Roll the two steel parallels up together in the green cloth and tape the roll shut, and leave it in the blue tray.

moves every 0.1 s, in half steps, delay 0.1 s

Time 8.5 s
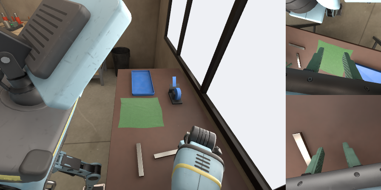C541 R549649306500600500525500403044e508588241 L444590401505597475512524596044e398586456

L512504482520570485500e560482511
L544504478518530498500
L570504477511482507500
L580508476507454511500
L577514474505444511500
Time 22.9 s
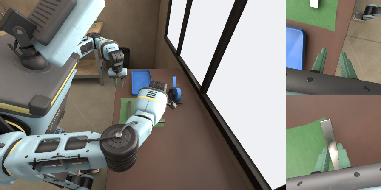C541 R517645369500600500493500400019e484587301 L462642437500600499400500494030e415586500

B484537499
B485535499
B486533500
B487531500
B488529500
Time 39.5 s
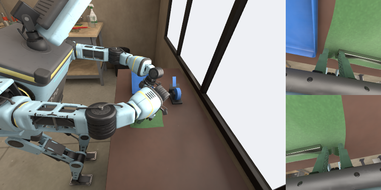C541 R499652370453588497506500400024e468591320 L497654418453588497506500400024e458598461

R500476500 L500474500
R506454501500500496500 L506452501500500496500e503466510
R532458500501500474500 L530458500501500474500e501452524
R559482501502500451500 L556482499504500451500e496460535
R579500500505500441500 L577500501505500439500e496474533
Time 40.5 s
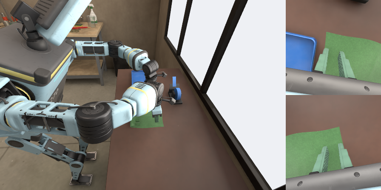C541 R529649370527596501506500400024e467581310 L526650418526596502506501400024e457591472

R534516500503500463500e498500486 L532516500501500462500
R510506503502500486500e500494496
L502500502
hold
R500500498
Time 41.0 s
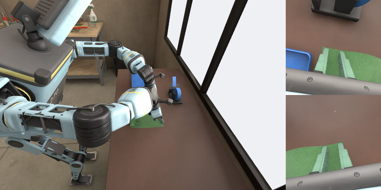C541 R533651370543590503506500400024e467581308 L530652418542591503506500400024e456593475

hold
hold
R500502498
hold
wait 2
R510518499 L507518493
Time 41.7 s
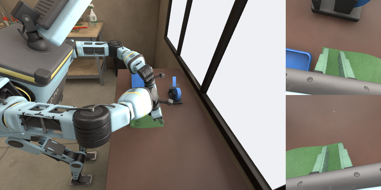C541 R533651370542591503506500400024e467581308 L530652418542591503506500400024e456593475

R518534498 L514534486
R516536498 L515536488
R510522501500500500494 L509524495500500498494
R502512502 L502510500
R500512502500500500494 L500508498500500500490
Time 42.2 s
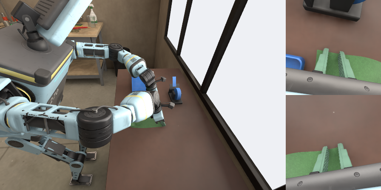C541 R536656370543590503506500400018e467585311 L532658416543590502506500400018e457596470

R500512502
R500512500498500502496 L502508500500500502495
R500512502 L500508498
R500512500498500502495 L500508500502500502495
R500512500
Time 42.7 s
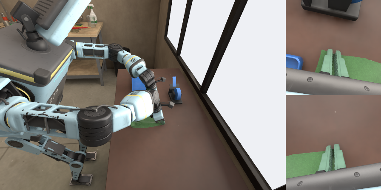C541 R536656371543590503506500400002e468585312 L532658415542591502506499400002e457596470

R502512498 L502508504
hold
hold
R501512496500500500500
hold
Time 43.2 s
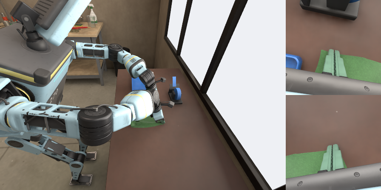C541 R536656371542590503506500400002e468585312 L532658415542591502506500400001e457596469

R500504496 L500502504e500492500
R494472497 L494470503500500498500e499476512
R483430496498502498500 L484434502501500496500e497460525
R467400494500502496500 L466406502501500496500e496450533
R453400492500500496500 L452402500501500496500e492448535
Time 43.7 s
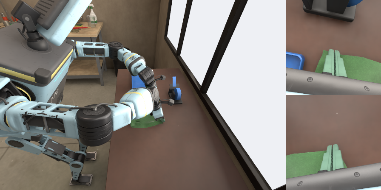C541 R534647371544590503506500400002e466577307 L530649415544590502506500400001e457589474

R438410492500500496500 L437410500e489452538
R425422493 L425424499502498498500e485456540
R408440491498502496500 L411442499502498498500e485464538
R398454490 L399456496501500496500e484470534
R392476489500500496500 L393476497501500496500
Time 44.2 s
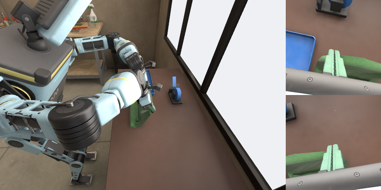C541 R514626370548588503506500400002e461564296 L511629413547588502506499400001e453579484

R390494490 L391494497
R388514490500500498500 L391518497502498498500
R394530491498502496500 L397532497501498496500e497508508
R400550490498502496500 L403550498
R408564491 L413564499502500498500
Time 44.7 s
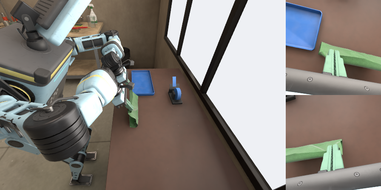C541 R485629368551586503506500400002e459563292 L483631412551586502506499400001e451581487

R431570493500500498500e516534518 L433570498503500496500
R451564494500500496522e517530522 L454562500501500496522
R473540495 L474538501
hold
R498500500 L498502500502500500500
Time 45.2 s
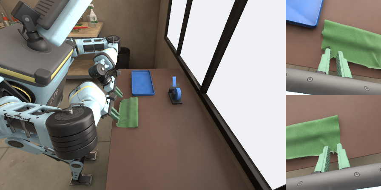C541 R472643367553585503506500400024e462569296 L470645411553585503506499400023e452588485

hold
hold
hold
hold
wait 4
R509502509507524507540 L518494528499500508500
